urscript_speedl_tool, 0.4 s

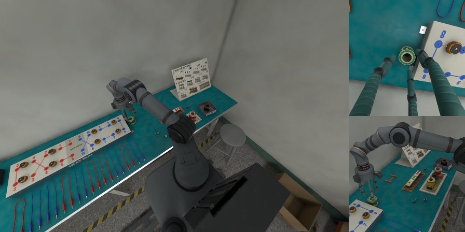R -366 753 579, 0 100 1, 0 1 -100, 68. Camera 829, 0 79 61, 100 0 0

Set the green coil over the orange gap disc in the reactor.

speedl(in_tool([-0.005, 0.001, 0.046, 0.00, 0.00, -0.07]), a=5)
rq_move(119)
